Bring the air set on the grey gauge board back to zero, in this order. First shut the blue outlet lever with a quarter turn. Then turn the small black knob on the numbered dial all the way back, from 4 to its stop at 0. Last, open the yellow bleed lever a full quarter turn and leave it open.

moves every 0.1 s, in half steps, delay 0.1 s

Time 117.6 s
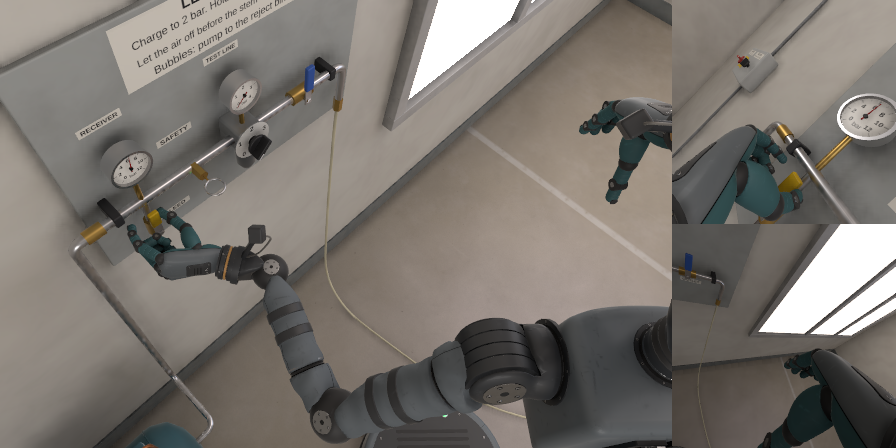C560 R608635359500600500498500600096t515488623i521606624m504606625r487607622l472604602e674603329 L440693358430500571570518569024t517481625i515427625m506456574r490460566l479461560e521707283

Lt501473493
hold
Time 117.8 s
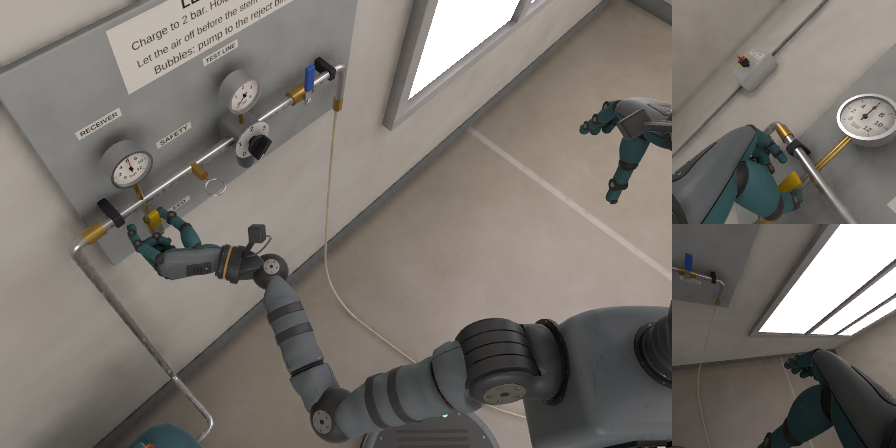C560 R608635359500600500498500600096t515488623i521606624m504606625r487607622l472604602e674603329 L440693358430500571570518569024t516481625i515427625m506456574r490460566l479461560e521707283

Lt502473492
hold
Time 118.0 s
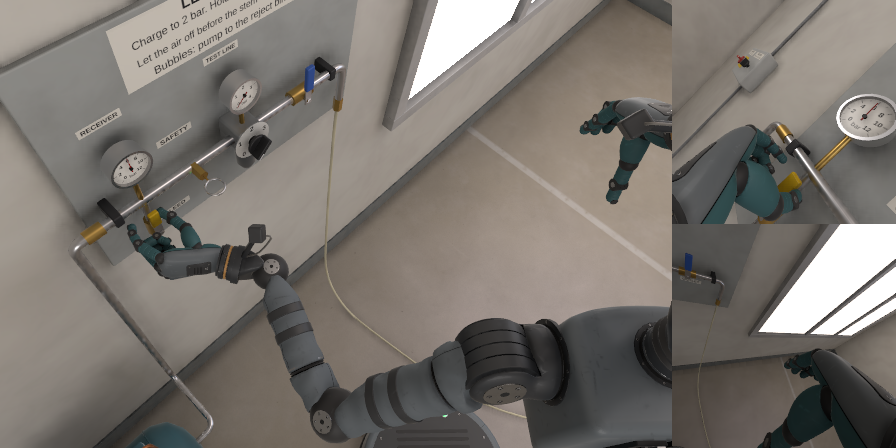C560 R608635359500600500498500600096t515488623i521606624m504606625r487607622l472604602e674603329 L440693358430500571570518569024t516481625i515427625m506456574r490460566l479461560e521707283

Lt502473492
hold
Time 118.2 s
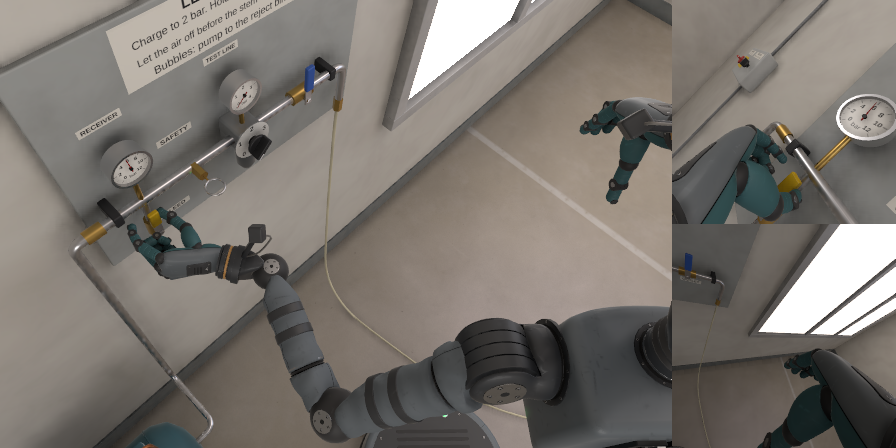C560 R608635359500600500498500600096t515488623i521606624m504606625r487607622l472604602e674603329 L440693358430500571570518569024t516480624i515427625m506456574r490460566l479461560e521707283

Lt501473492
hold
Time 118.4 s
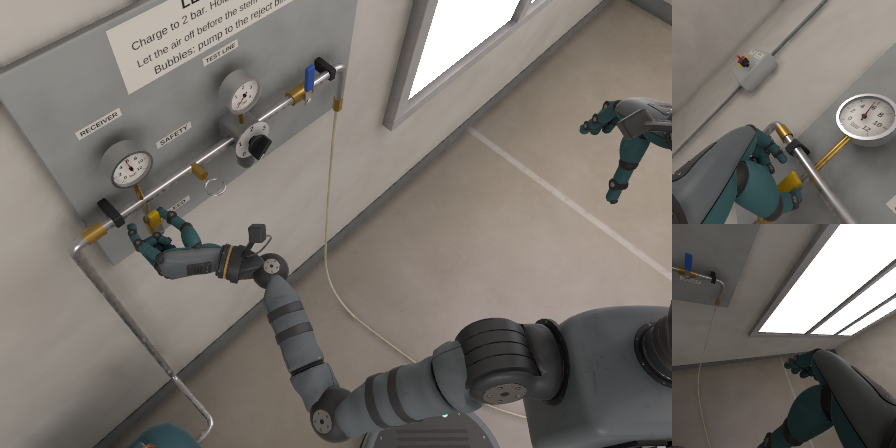C560 R608635359500600500498500600096t515488623i521606624m504606625r487607622l472604602e674603329 L440693358430500571570518569023t516480624i515427625m506456574r490460566l479461560e521707283

hold
hold
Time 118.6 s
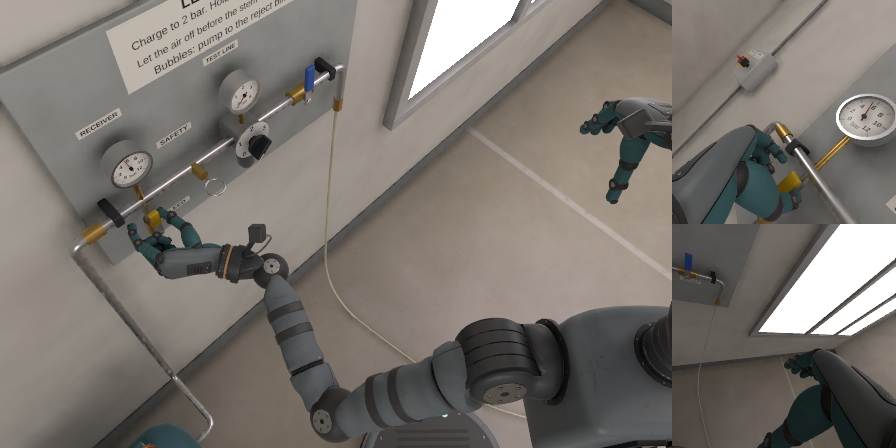C560 R608635359500600500498500600096t515488623i521606624m504606625r487607622l472604602e674603329 L441693358430500571570518569023t515480624i515427625m506456574r490460566l479461560e521707283

Lt502473492
hold
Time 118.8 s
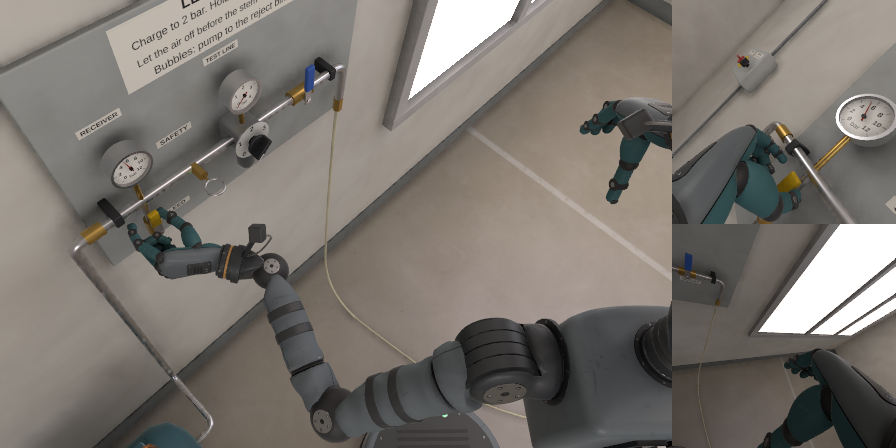C560 R608635359500600500498500600096t515488623i521606624m504606625r487607622l472604602e674603329 L441693359430500571570518569023t515480624i515427625m506456574r490460566l479461560e521707283

hold
hold
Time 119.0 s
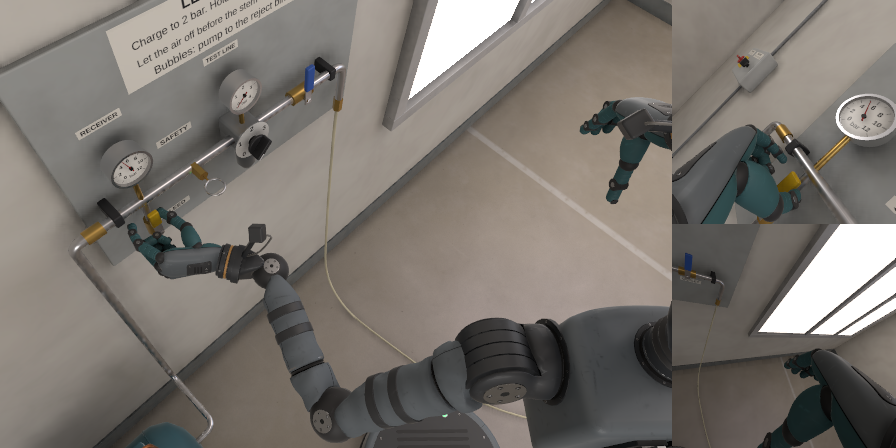C560 R608635359500600500498500600096t515488623i521606624m504606625r487607622l472604602e674603329 L441693359430500571570518569023t515480624i515427625m506456574r490460566l479461560e521707283

hold
hold
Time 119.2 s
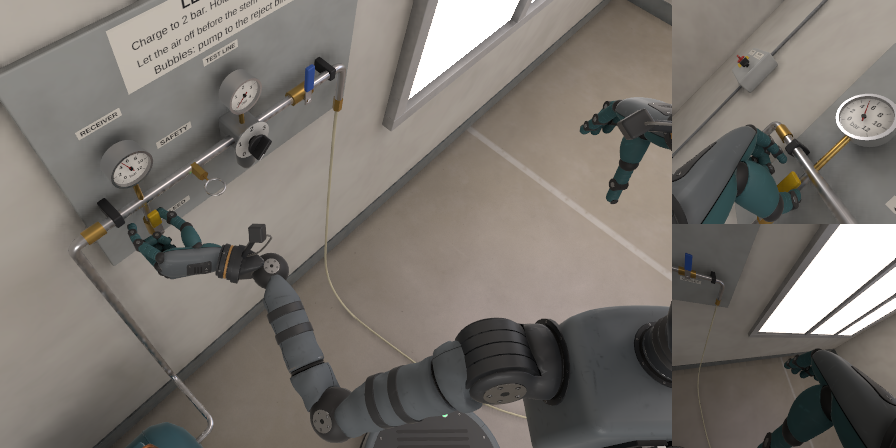C560 R608635359500600500498500600096t515488623i521606624m504606625r487607622l472604602e674603329 L441693359430500571570518569023t515480624i515427625m506456574r490460566l479461560e521707283

Lt501473493
hold
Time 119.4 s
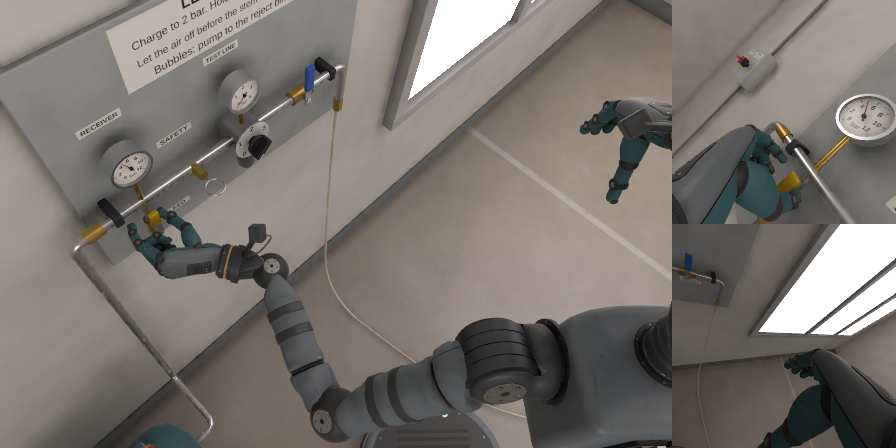C560 R608635359500600500498500600096t515488623i521606624m504606625r487607622l472604602e674603329 L441693359430500571570518569023t515480624i515427625m506456574r490460566l479461560e521707283

hold
hold
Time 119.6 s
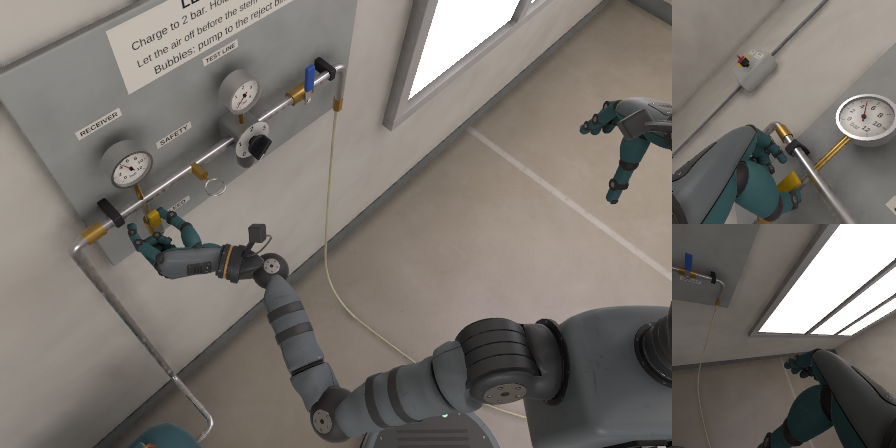C560 R608635359500600500498500600096t515488623i521606624m504606625r487607622l472604602e674603329 L441693358430500571570518569024t515480624i515427625m506456574r490460566l479461560e521707283

L508502494t501473493
L525502499
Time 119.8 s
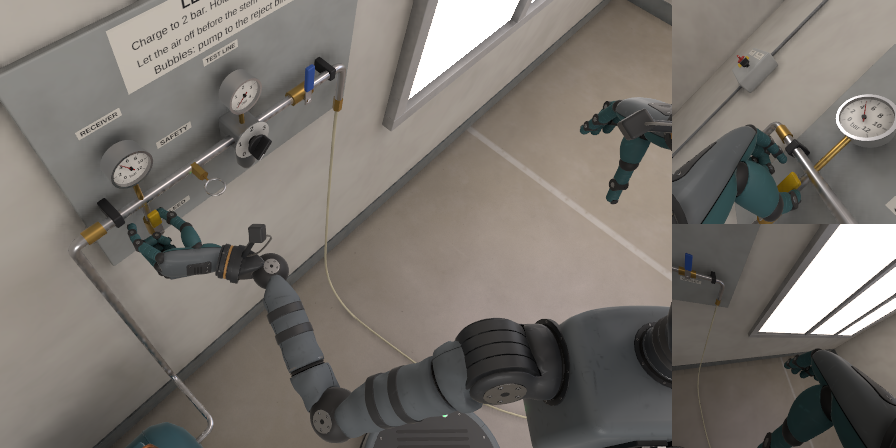C560 R608635359500600500498500600096t515488623i521606624m504606625r487607622l472604602e674603329 L441693358429500571570518569023t515479624i515427625m506456574r490460566l479461560e521708284

L544500478t502477494e516510482
L558500449t501485495e525512453
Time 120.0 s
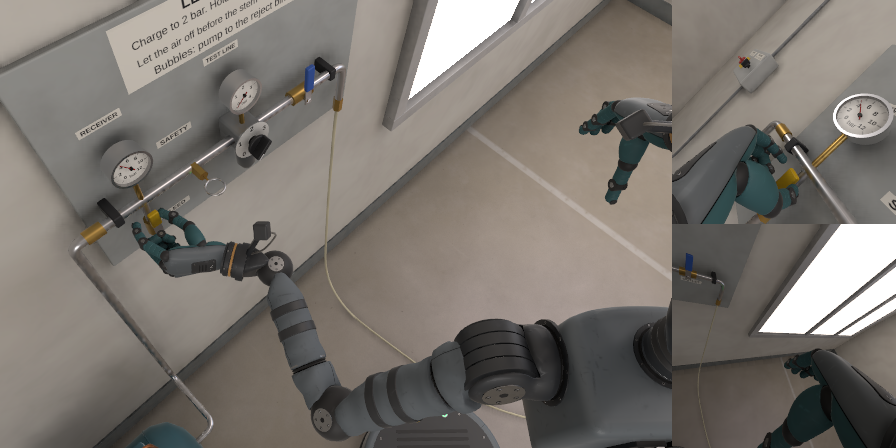C560 R607635359500600500498500600096t515488623i521606624m504606625r487607622l472604602e674603329 L444693359429500570569517570012t515469623i515427625m506456574r490460566l479461560e523709282

L561502444t500506501i500494500e530512444
L559502451t499530505i500488500e530510451
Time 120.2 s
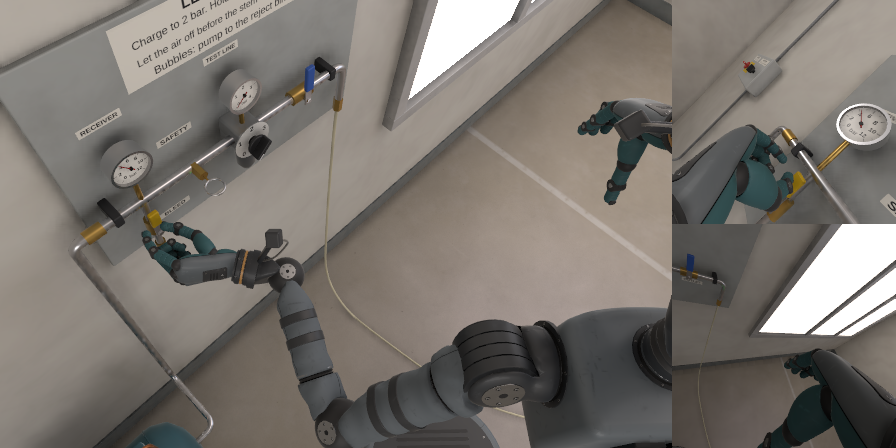C560 R607635358500600500498500600096t515488623i521606624m504606625r487607622l472604602e674603329 L450693352428500570568517571000t516457619i515427625m506456574r490460566l479461560e527710275

L553502458t499537505i500484500e531506455
L546502460t500531502i500485500e529504459
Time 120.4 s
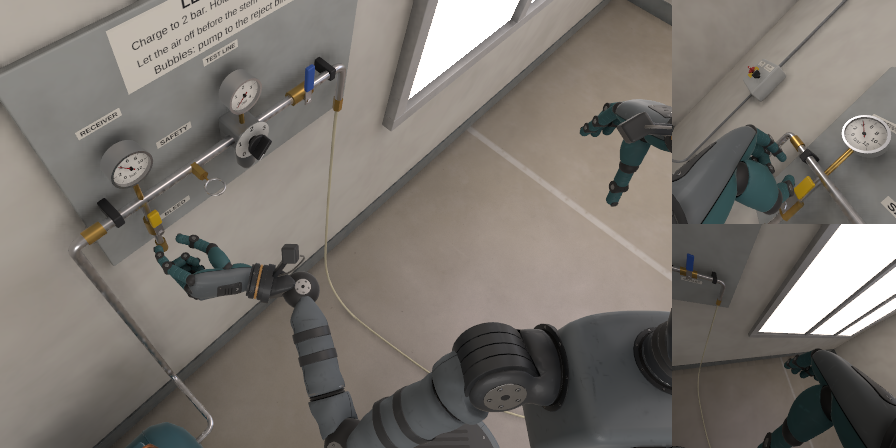C560 R608635358500600500498500600096t515488623i521606624m504606625r487607622l472604602e675604329 L457693347428500570569517570023t515475623i515418625m506456574r490460566l479461560e530711270

L534502464500498500500t500519500e525502468
L520502475
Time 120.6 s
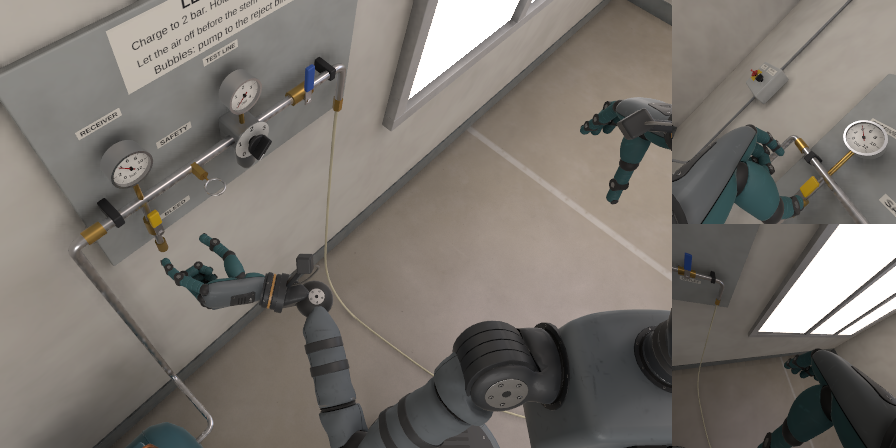C560 R608635359500600500498500600096t515488623i521606624m504606625r487607622l472604602e674604329 L461693343428500570569517571048t515495625i515408626m506456574r490460566l479461560e533711266

L510500486
L504498493
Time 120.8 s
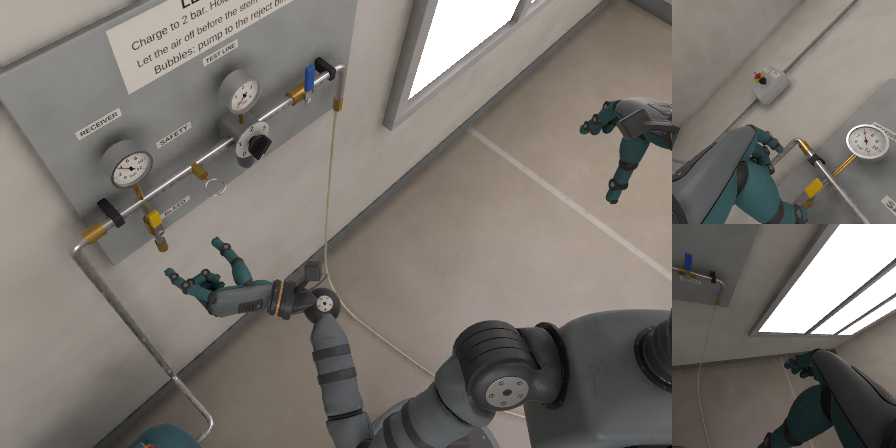C560 R608635359500600500498500600096t515488623i521606624m504606625r487607622l472604602e674603329 L463693341428500569568517571054t515500624i515406625m506456574r490460566l479461560e534711265

L501498496
hold
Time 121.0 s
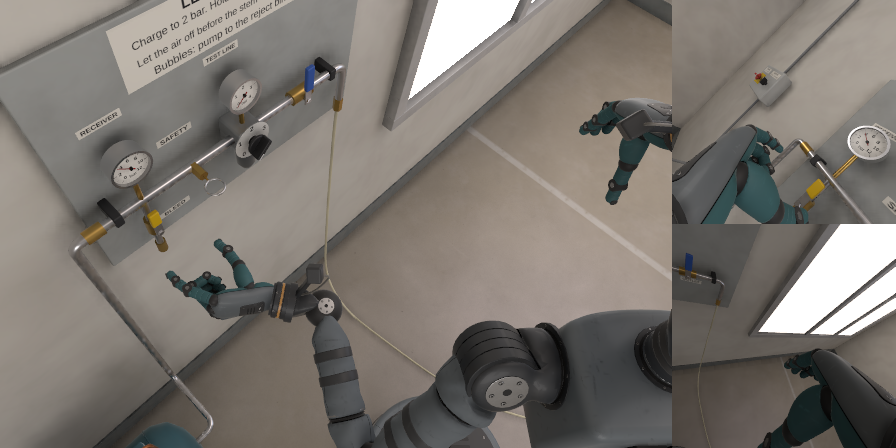C560 R608635359500600500498500600096t515488623i521606624m504606625r487607622l472604602e674603329 L463693341428500569568517571055t515501624i515406625m506456574r490460566l479461560e534711264

hold
hold
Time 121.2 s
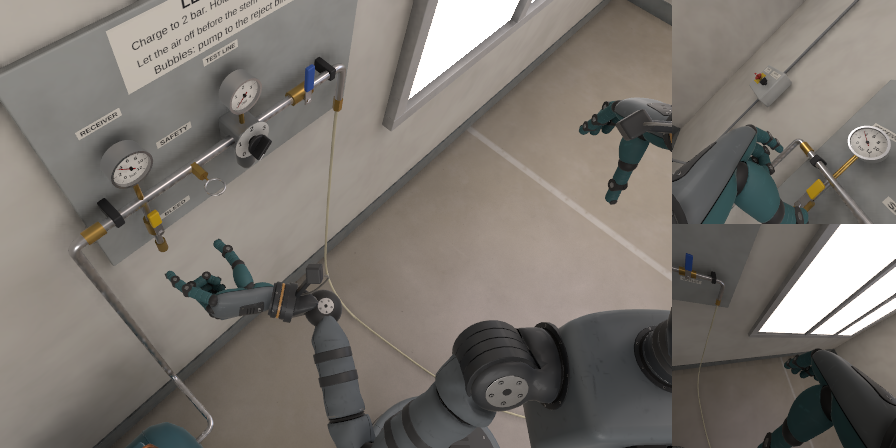C560 R608635359500600500498500600096t515488623i521606624m504606625r487607622l472604602e674603329 L463693341428500569568517571055t515501624i515406625m506456574r490460566l479461560e534711264

hold
hold
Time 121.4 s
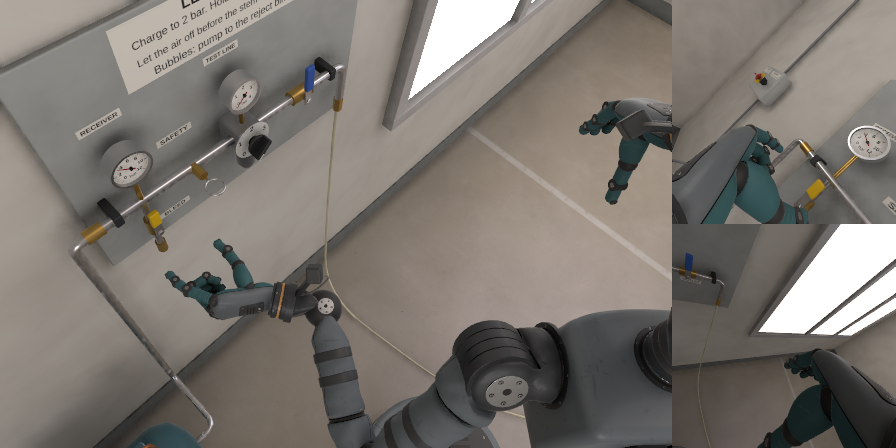C560 R608635359500600500498500600096t515488623i521606624m504606625r487607622l472604602e674603329 L463693341428500569568517571055t515501624i515406625m506456574r490460566l479461560e534711264

hold
hold
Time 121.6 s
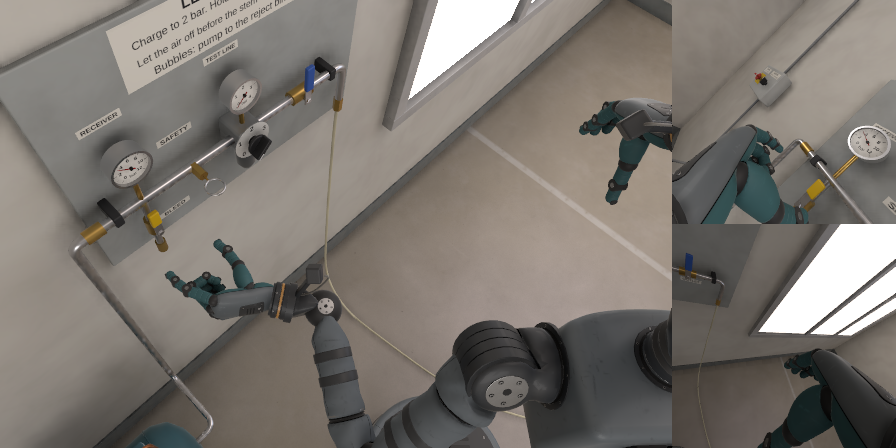C560 R608635359500600500498500600096t515488623i521606624m504606625r487607622l472604602e674603329 L463693341428500569568517571055t515501624i515406625m506456574r490460566l479461560e534711264

hold
hold
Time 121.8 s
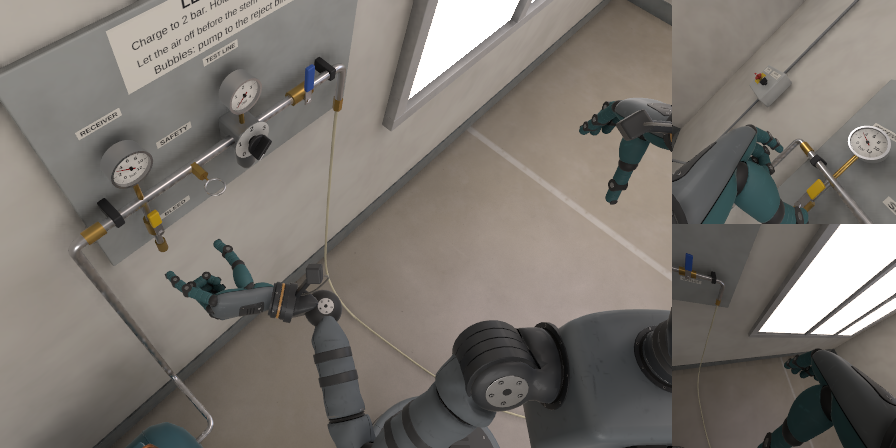C560 R608635359500600500498500600096t515488623i521606624m504606625r487607622l472604602e674603329 L463693341428500569568517571055t515501624i515406625m506456574r490460566l479461560e534711264

hold
hold
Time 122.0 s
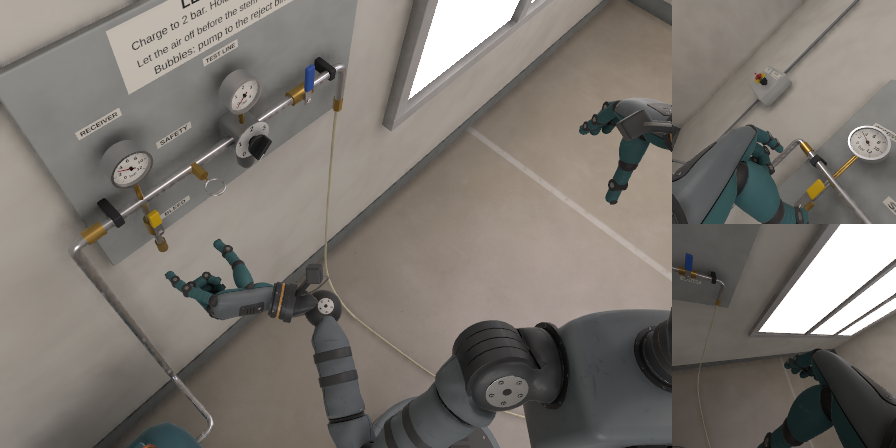C560 R608635359500600500498500600096t515488623i521606624m504606625r487607622l472604602e674603329 L463693341428500569568517571055t515501624i515406625m506456574r490460566l479461560e534711264

hold
hold
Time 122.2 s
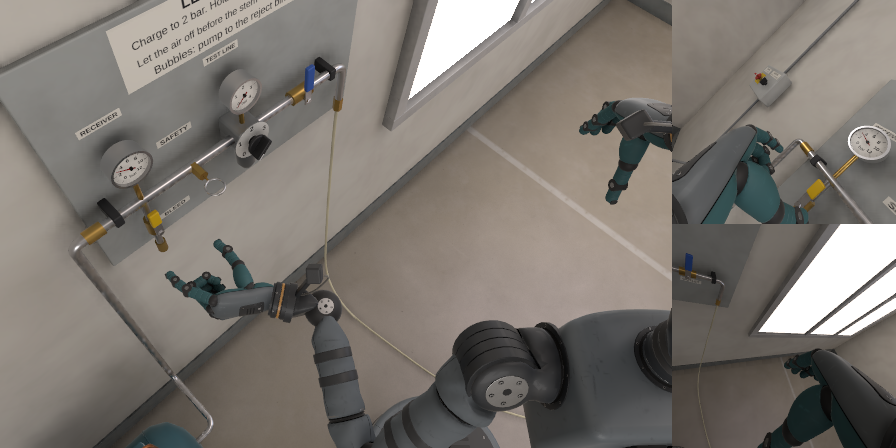C560 R608635359500600500498500600096t515488623i521606624m504606625r487607622l472604602e674603329 L463693341428500569568517571055t515501624i515406625m506456574r490460566l479461560e534711264

hold
hold
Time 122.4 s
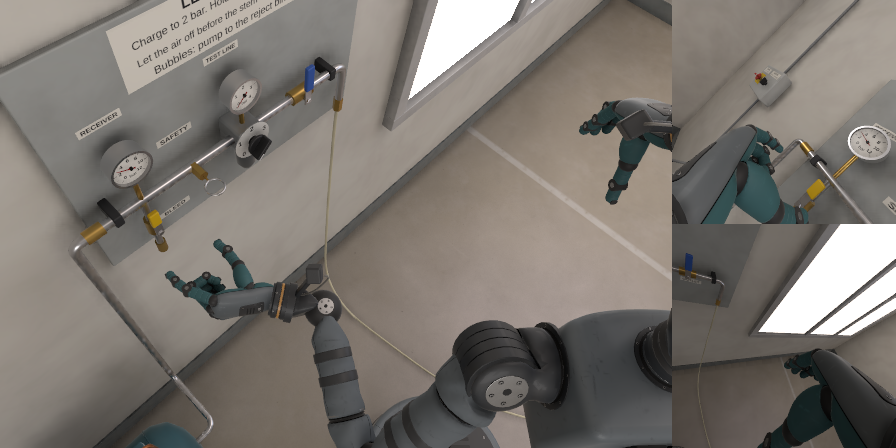C560 R608635359500600500498500600096t515488623i521606624m504606625r487607622l472604602e674603329 L463693341428500569568517571055t515501624i515406625m506456574r490460566l479461560e534711264

hold
hold
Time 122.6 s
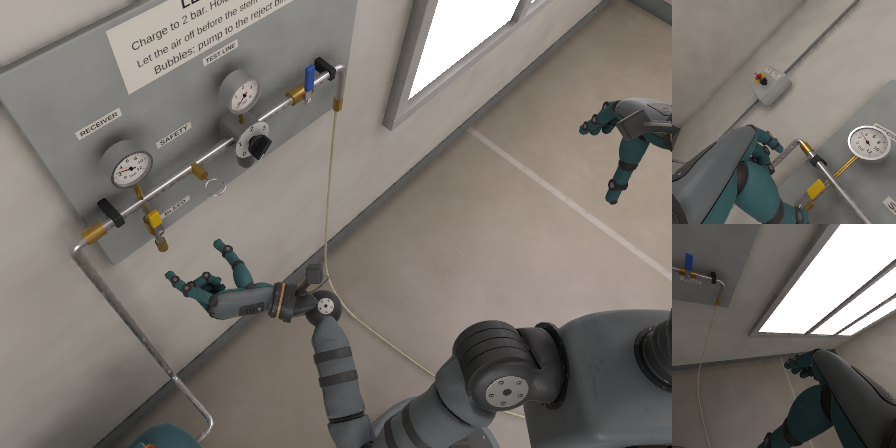C560 R608635359500600500498500600096t515488623i521606624m504606625r487607622l472604602e674603329 L463693341428500569568517571055t515501624i515406625m506456574r490460566l479461560e534711264

hold
hold
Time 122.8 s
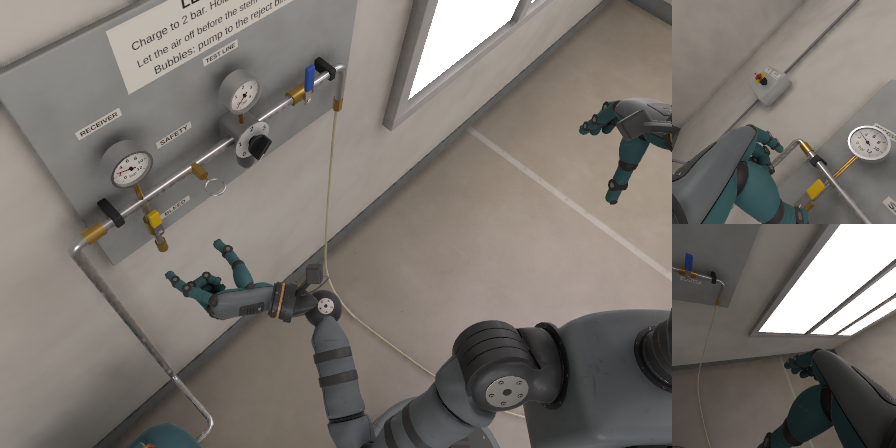C560 R608635359500600500498500600096t515488623i521606624m504606625r487607622l472604602e674603329 L463693341428500569568517571055t515501624i515406625m506456574r490460566l479461560e534711264

hold
hold
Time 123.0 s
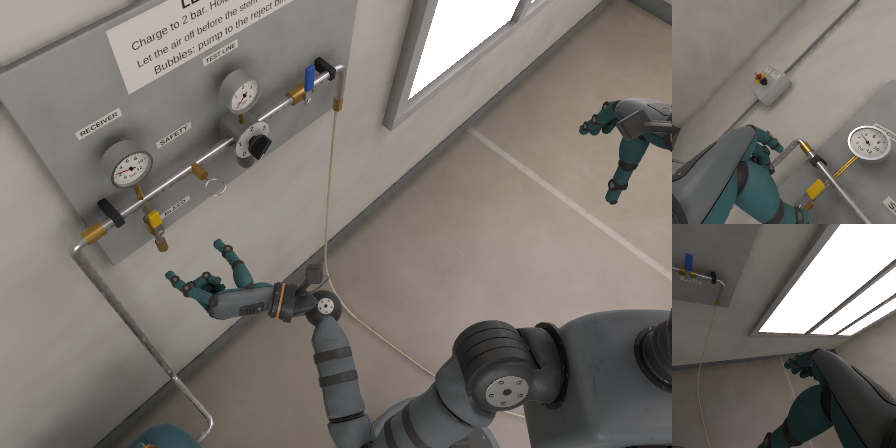C560 R608635359500600500498500600096t515488623i521606624m504606625r487607622l472604602e674603329 L463693341428500569568517571055t515501624i515406625m506456574r490460566l479461560e534711264

hold
hold
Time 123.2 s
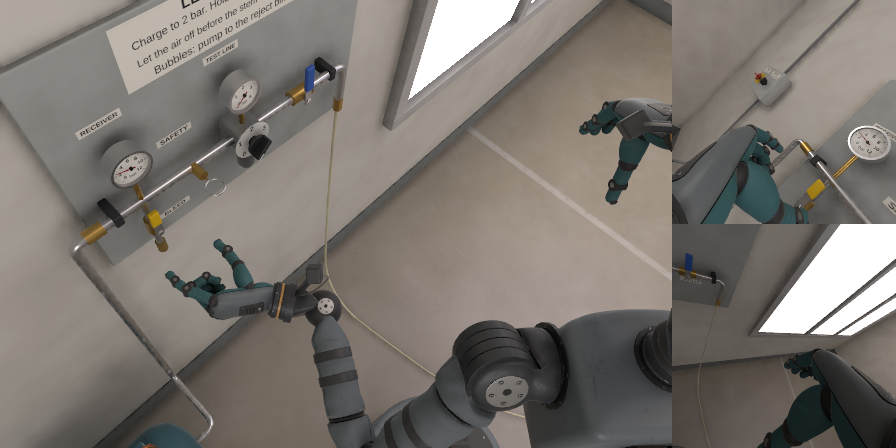C560 R608635359500600500498500600096t515488623i521606624m504606625r487607622l472604602e674603329 L463693341428500569568517571055t515501624i515406625m506456574r490460566l479461560e534711264

hold
hold
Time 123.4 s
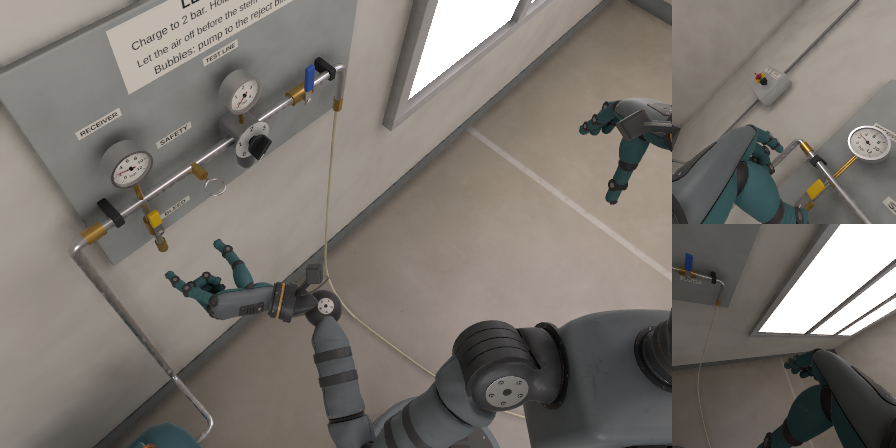C560 R608635359500600500498500600096t515488623i521606624m504606625r487607622l472604602e674603329 L463693341428500569568517571055t515501624i515406625m506456574r490460566l479461560e534711264

hold
hold
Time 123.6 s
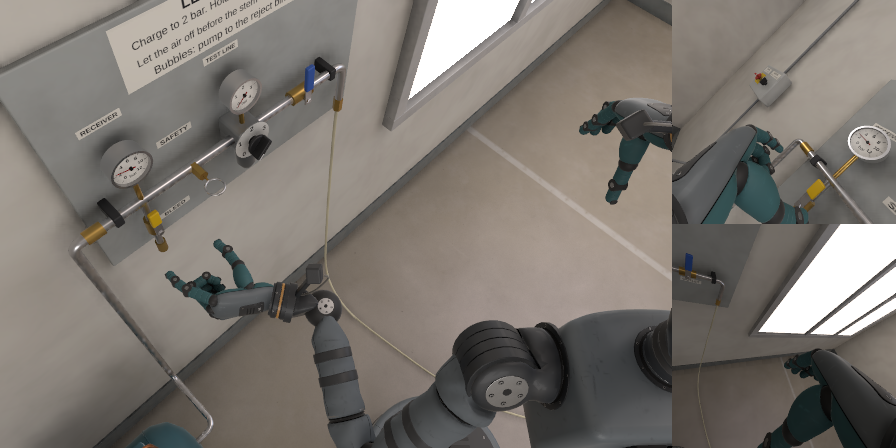C560 R608635359500600500498500600096t515488623i521606624m504606625r487607622l472604602e674603329 L463693341428500569568517571055t515501624i515406625m506456574r490460566l479461560e534711264

hold
hold
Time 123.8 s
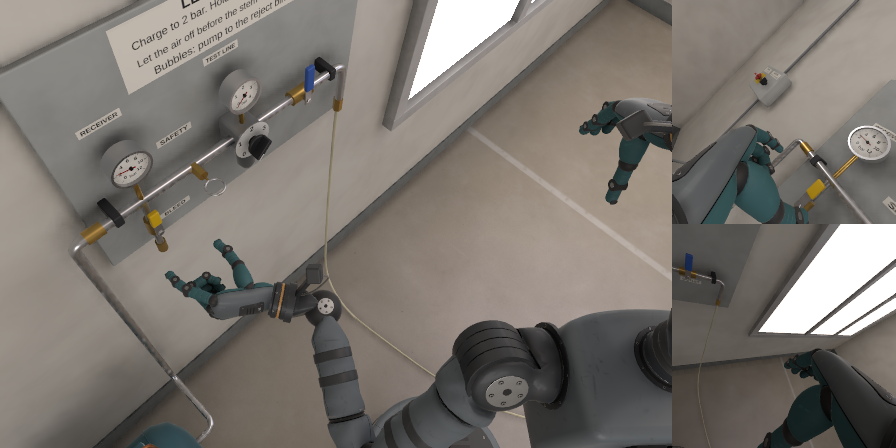C560 R608635359500600500498500600096t515488623i521606624m504606625r487607622l472604602e674603329 L463693341428500569568517571055t515501624i515406625m506456574r490460566l479461560e534711264

hold
hold
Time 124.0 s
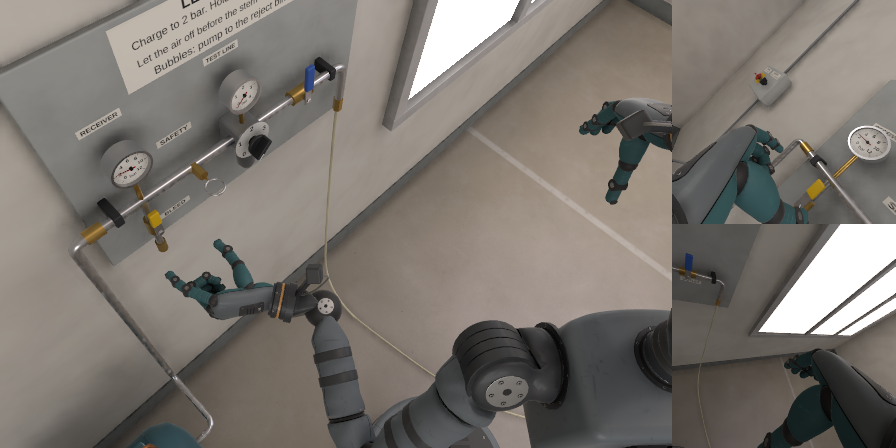C560 R608635359500600500498500600096t515488623i521606624m504606625r487607622l472604602e674603329 L463693341428500569568517571055t515501624i515406625m506456574r490460566l479461560e534711264

hold
hold
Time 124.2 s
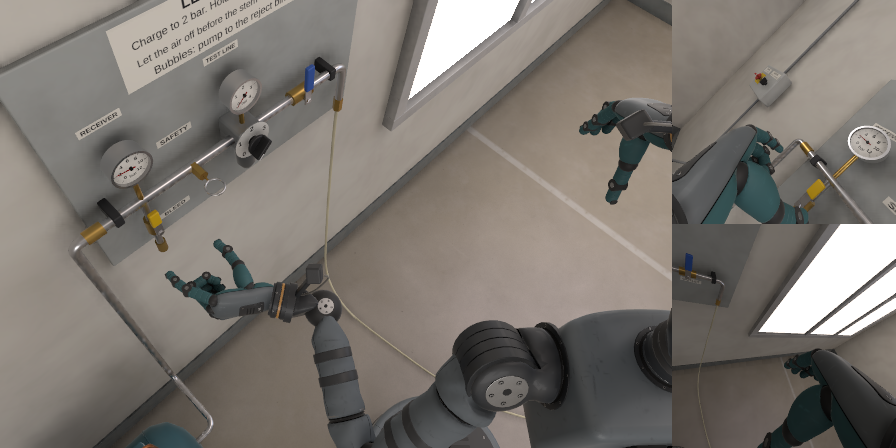C560 R608635359500600500498500600096t515488623i521606624m504606625r487607622l472604602e674603329 L463693341428500569568517571055t515501624i515406625m506456574r490460566l479461560e534711264

hold
hold
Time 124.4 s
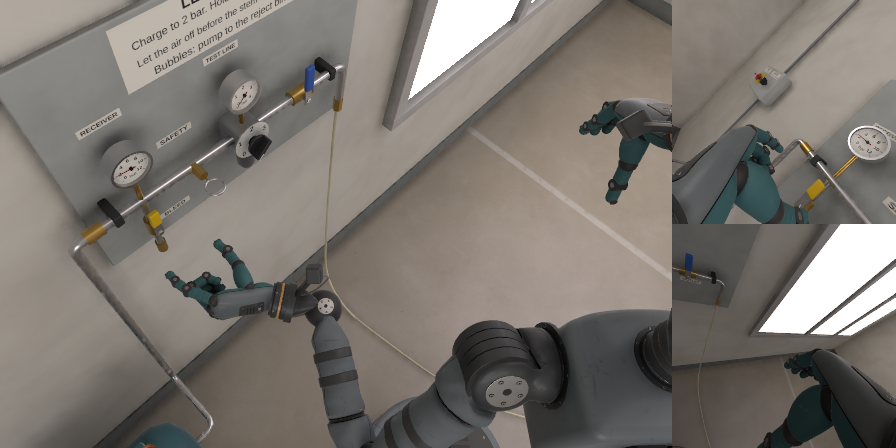C560 R608635359500600500498500600096t515488623i521606624m504606625r487607622l472604602e674603329 L463693341428500569568517571055t515501624i515406625m506456574r490460566l479461560e534711264

hold
hold
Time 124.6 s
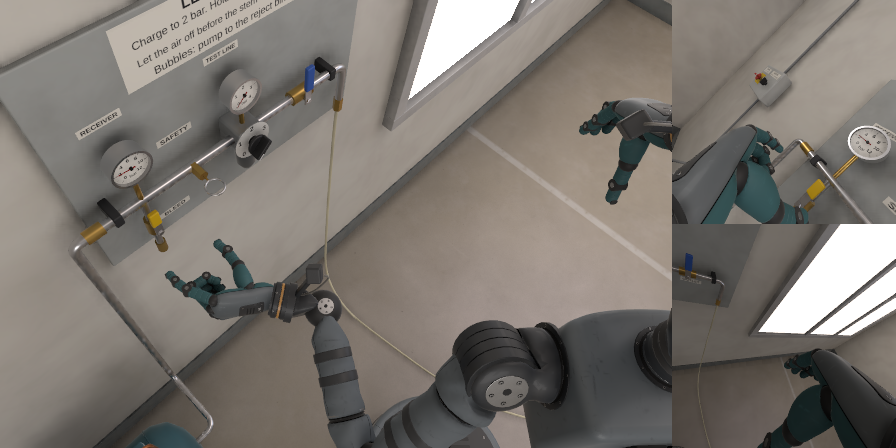C560 R608635359500600500498500600096t515488623i521606624m504606625r487607622l472604602e674603329 L463693341428500569568517571055t515501624i515406625m506456574r490460566l479461560e534711264

hold
hold
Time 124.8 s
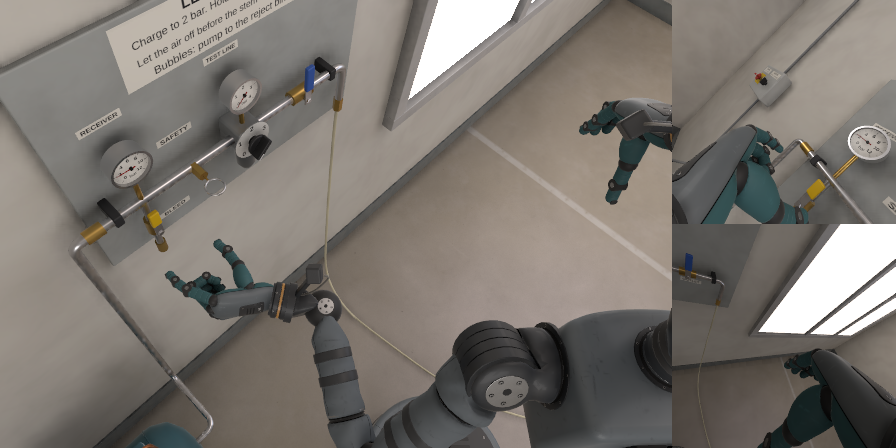C560 R608635359500600500498500600096t515488623i521606624m504606625r487607622l472604602e674603329 L463693341428500569568517571055t515501624i515406625m506456574r490460566l479461560e534711264

hold
hold
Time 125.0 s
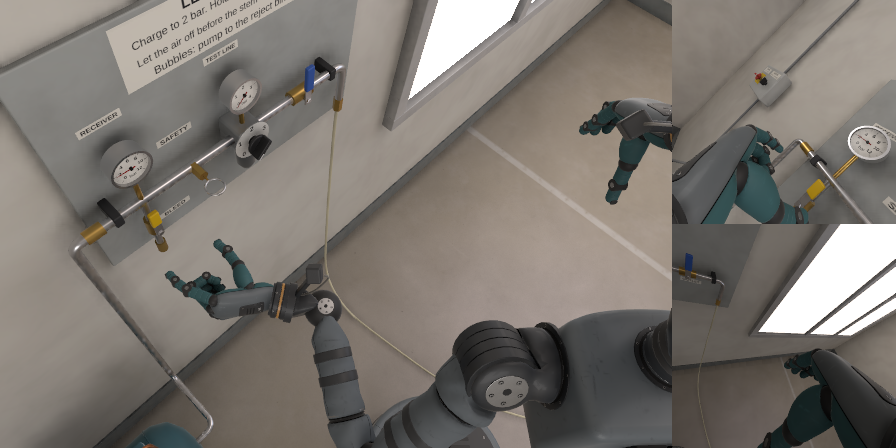C560 R608635359500600500498500600096t515488623i521606624m504606625r487607622l472604602e674603329 L463693341428500569568517571055t515501624i515406625m506456574r490460566l479461560e534711264

hold
hold
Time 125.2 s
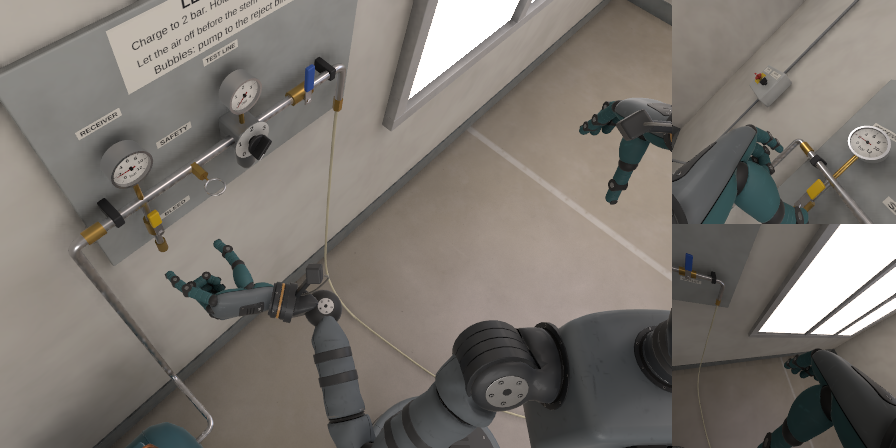C560 R608635359500600500498500600096t515488623i521606624m504606625r487607622l472604602e674603329 L463693341428500569568517571055t515501624i515406625m506456574r490460566l479461560e534711264

hold
hold
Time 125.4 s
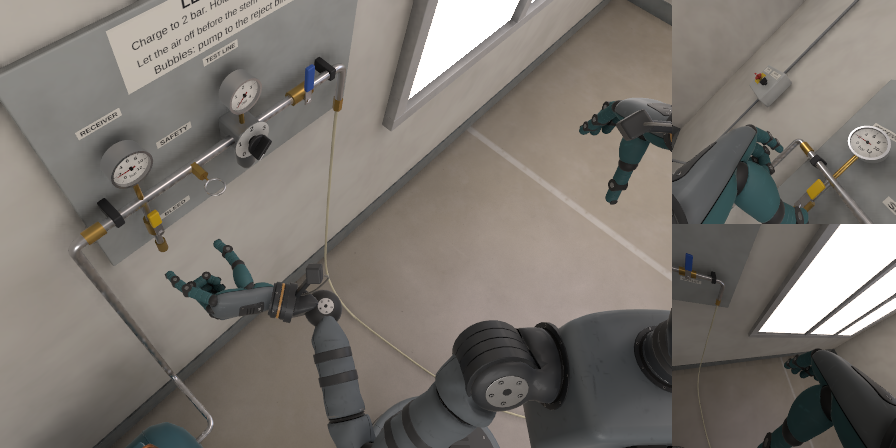C560 R608635359500600500498500600096t515488623i521606624m504606625r487607622l472604602e674603329 L463693341428500569568517571055t515501624i515406625m506456574r490460566l479461560e534711264

hold
hold
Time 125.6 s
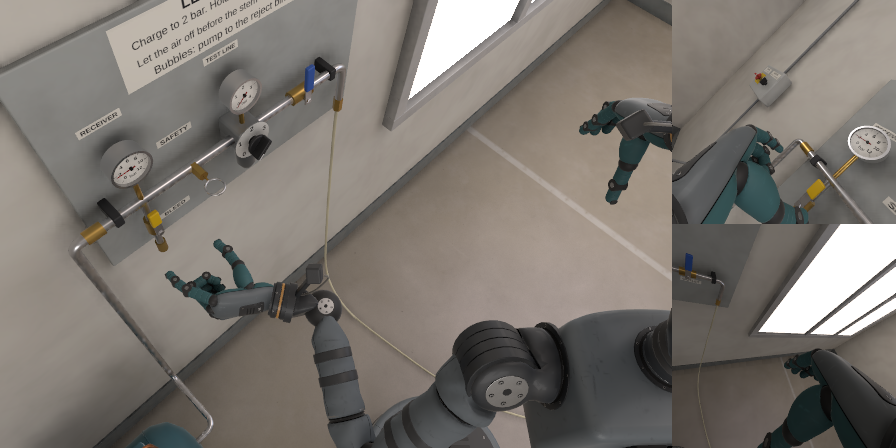C560 R608635359500600500498500600096t515488623i521606624m504606625r487607622l472604602e674603329 L463693341428500569568517571055t515501624i515406625m506456574r490460566l479461560e534711264

hold
hold
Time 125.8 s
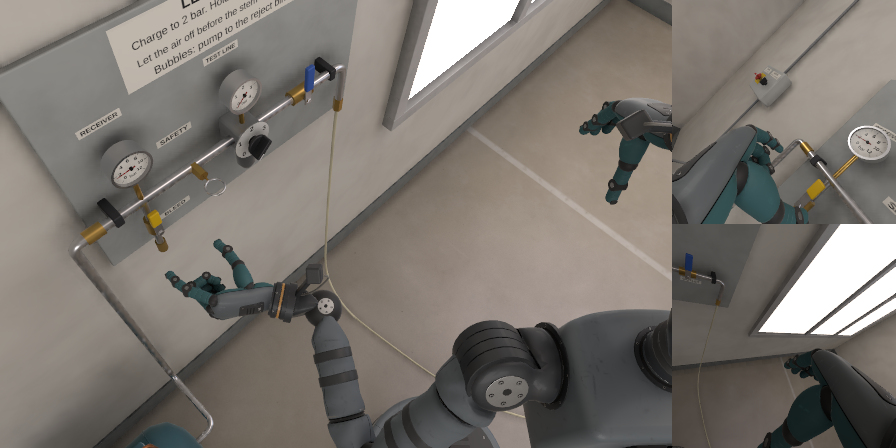C560 R608635359500600500498500600096t515488623i521606624m504606625r487607622l472604602e674603329 L463693341428500569568517571055t515501624i515406625m506456574r490460566l479461560e534711264

hold
hold
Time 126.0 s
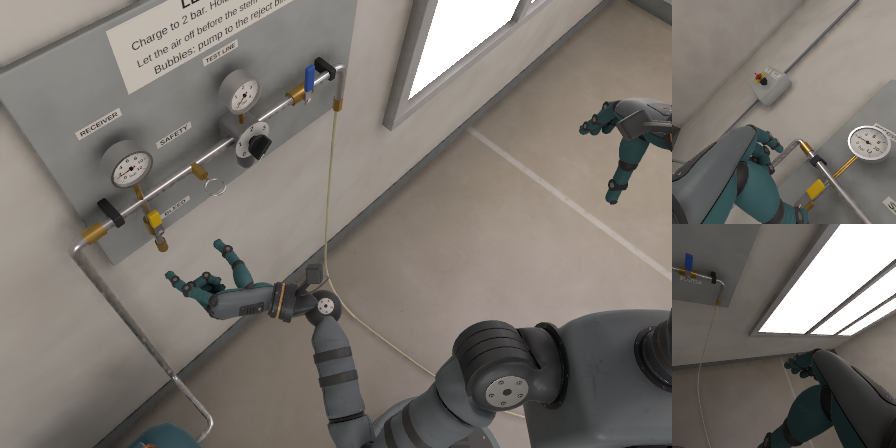C560 R608635359500600500498500600096t515488623i521606624m504606625r487607622l472604602e674603329 L463693341428500569568517571055t515501624i515406625m506456574r490460566l479461560e534711264

hold
hold
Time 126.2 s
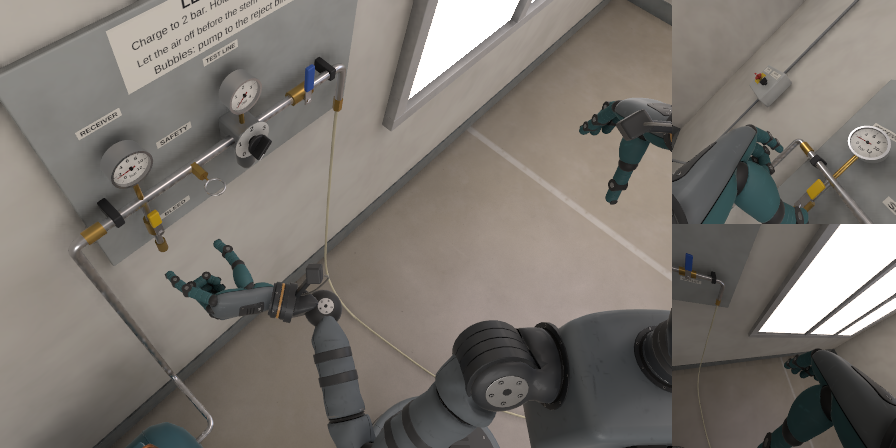C560 R608635359500600500498500600096t515488623i521606624m504606625r487607622l472604602e674603329 L463693341428500569568517571055t515501624i515406625m506456574r490460566l479461560e534711264

hold
hold
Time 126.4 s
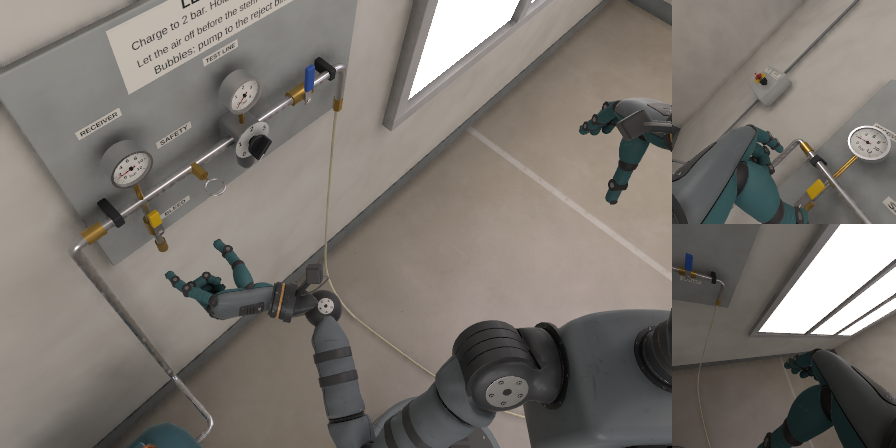C560 R608635359500600500498500600096t515488623i521606624m504606625r487607622l472604602e674603329 L463693341428500569568517571055t515501624i515406625m506456574r490460566l479461560e534711264

hold
hold
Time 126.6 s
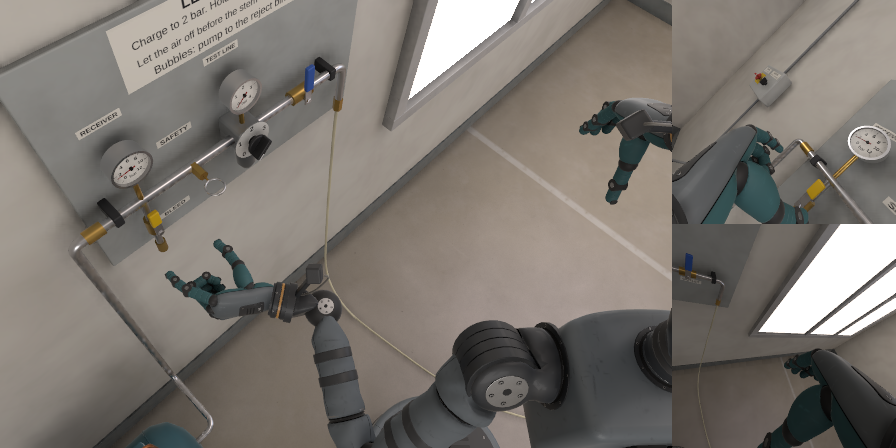C560 R608635359500600500498500600096t515488623i521606624m504606625r487607622l472604602e674603329 L463693341428500569568517571055t515501624i515406625m506456574r490460566l479461560e534711264

hold
hold
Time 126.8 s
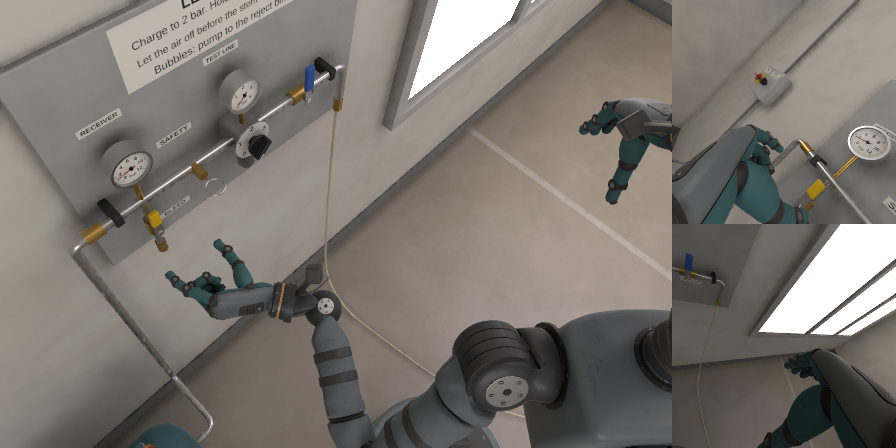C560 R608635359500600500498500600096t515488623i521606624m504606625r487607622l472604602e674603329 L463693341428500569568517571055t515501624i515406625m506456574r490460566l479461560e534711264

hold
hold
